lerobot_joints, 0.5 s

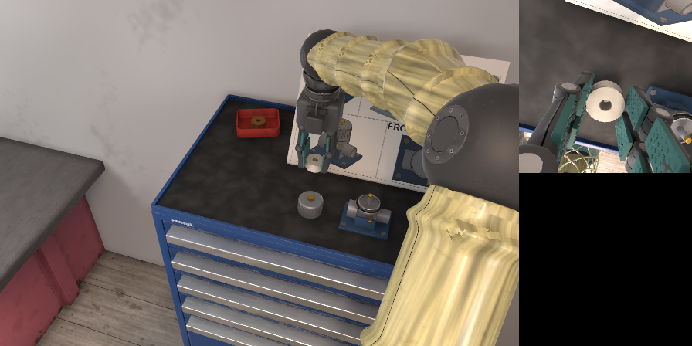R joints 145 16 21 85 -27 -67 32, 823 -211 119, 0 1 -100, -20 -98 -1, 35. Torso joints 527. Base. Camera 67 -205 762, 73 11 -68, 13 -99 -1
{"j1.pos": 144.6, "j2.pos": 16.3, "j3.pos": 21.2, "j4.pos": 84.8, "j5.pos": -26.9, "j6.pos": -67.2, "j7.pos": 31.6, "grip.pos": 31, "t1.pos": 527.3, "forward.pos": 0.0, "left.pos": 0.0, "turn_left.pos": 0.0}

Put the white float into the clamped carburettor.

{"j1.pos": 150.5, "j2.pos": 23.3, "j3.pos": 16.2, "j4.pos": 91.2, "j5.pos": -30.4, "j6.pos": -67.1, "j7.pos": 28.1, "grip.pos": 28, "t1.pos": 526.0, "forward.pos": 0.2, "left.pos": 0.0, "turn_left.pos": 0.0}
